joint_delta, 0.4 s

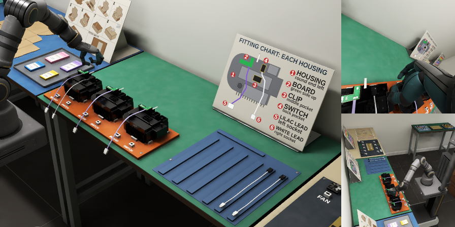R joints 0 32 31 100 -67 59 111, 529 107 137, 3 -3 -100, 70 -71 4, 11, tips 14 22 91, 14 57 92, 6 36 62. Torso joints 551. Base. Camera -488 -1413 1079, 58 61 -55, 72 -69 -1

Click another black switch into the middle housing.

R500500500500500500500501t500501500i500499500m500500499 B515417499
